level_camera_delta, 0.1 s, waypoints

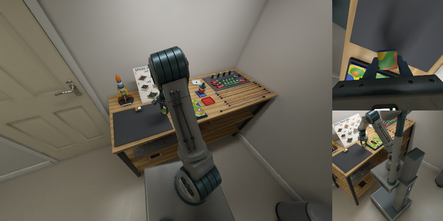R -11 626 546, 0 100 1, -75 0 66, 44. Base. Camera 715, 0 75 66, 100 0 0

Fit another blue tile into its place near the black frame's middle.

R567504510500524500490 B500500500
